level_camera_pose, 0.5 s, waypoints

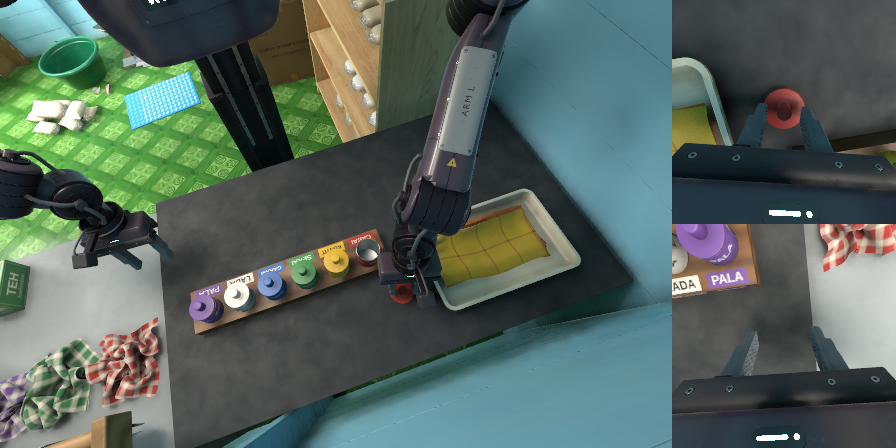R -443 581 201, 5 98 -20, -96 0 -26, 60. L 92 654 145, 1 98 -20, -100 0 -6, 38. Base. Camera 693, -7 91 42, 100 8 0
R389645300505598480404500474060 L523663286501598480400500494038 B500500500

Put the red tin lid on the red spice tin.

L523666286
